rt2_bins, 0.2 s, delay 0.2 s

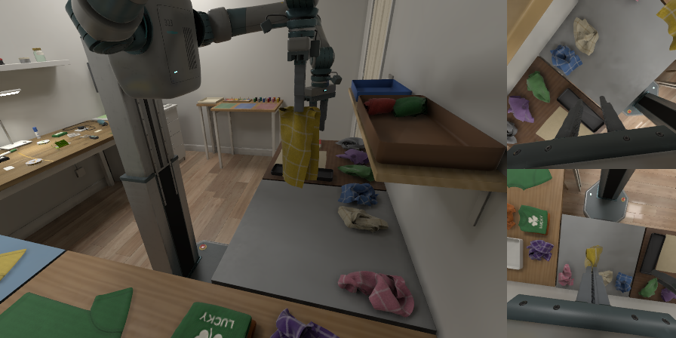R 519 -101 1218, 0 0 -100, 0 100 0, 2. L 560 192 1061, 0 0 -100, -64 -77 0, 41. Camera 591 -769 1377, -27 85 -46, 96 28 -5

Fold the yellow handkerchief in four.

0 129 127 130 128 128 128 255 128 128 128 128 128 128 174
